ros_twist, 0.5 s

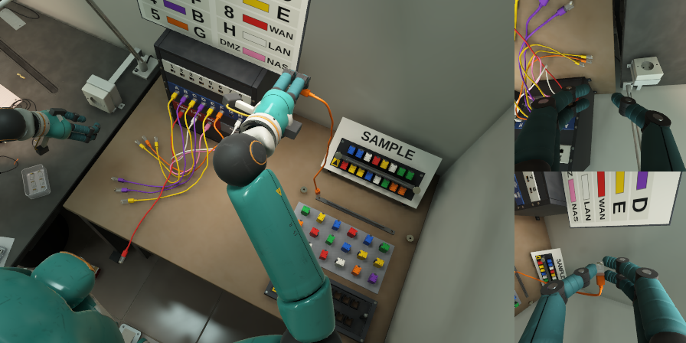R 602 -265 564, 91 2 -42, 42 1 91, 6, tips 0 -12 145, 12 11 146, -12 12 146. L 502 253 196, 62 -12 -78, 19 98 1, 31, tips 0 25 146, 12 -23 147, -12 -23 146. Base. Camera 162 -394 1171, 40 17 -90, 46 -89 3

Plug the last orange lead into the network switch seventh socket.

right_twist: {linear: {x: -0.033, y: 0.182, z: -0.060}, angular: {x: 0.00, y: 0.20, z: -0.01}}
right_gripper: {position: 0.000}
right_thumb: {thumb_x: 0.000, thumb_y: 0.000, thumb_z: 0.000}
right_index: {index_x: 0.000, index_y: 0.000, index_z: 0.000}
right_middle: {middle_x: 0.000, middle_y: 0.000, middle_z: 0.000}
left_twist: {linear: {x: 0.000, y: 0.000, z: 0.000}, angular: {x: 0.00, y: 0.00, z: 0.00}}
left_gripper: {position: 0.031}
left_thumb: {thumb_x: 0.000, thumb_y: 0.000, thumb_z: 0.000}
left_index: {index_x: 0.000, index_y: 0.000, index_z: 0.000}
left_middle: {middle_x: 0.000, middle_y: 0.000, middle_z: 0.000}
cmd_vel: {linear: {x: 0.000, y: 0.000}, angular: {z: 0.000}}
